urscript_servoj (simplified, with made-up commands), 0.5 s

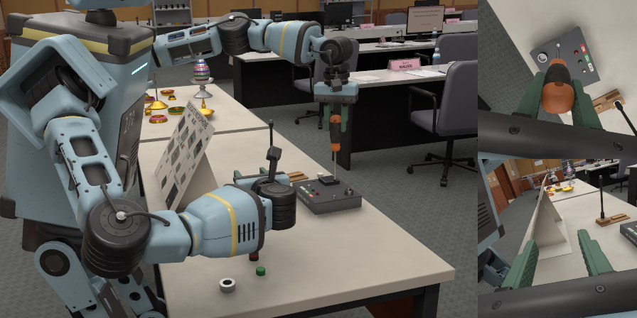R joints 50 51 -52 99 147 -67 -92, 382 -130 221, -24 97 -5, 97 24 0, 50. L joints 118 8 -120 49 -62 79 102, 622 127 255, 2 1 -100, -92 39 -1, 32. Torso joints 493. Base. Camera 387 -1139 608, -3 94 -33, 100 2 -4
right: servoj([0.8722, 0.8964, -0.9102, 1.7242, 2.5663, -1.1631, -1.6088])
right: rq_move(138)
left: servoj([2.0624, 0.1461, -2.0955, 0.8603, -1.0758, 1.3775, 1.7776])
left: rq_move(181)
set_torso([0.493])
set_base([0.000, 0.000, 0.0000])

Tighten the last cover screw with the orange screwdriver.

left: servoj([2.0505, 0.1471, -2.0991, 0.8640, -1.0804, 1.3643, 1.7903])
left: rq_move(253)
set_base([0.000, 0.000, 0.0002])
